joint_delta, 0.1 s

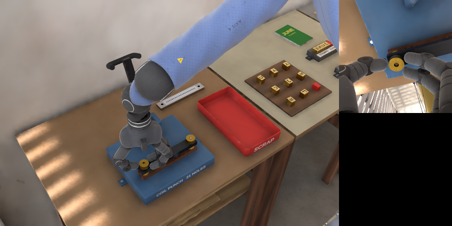R joints 132 -6 -114 102 -53 36 -50, 595 257 885, -1 0 -100, -33 -94 0, 28, tips 0 -26 159, 15 24 160, -15 25 160. Torso joints 446. Camera -11 579 1779, 58 -40 -71, -57 -82 -1

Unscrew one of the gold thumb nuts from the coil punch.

R477507527494454489742499t500500500i500499500m500500500 T499
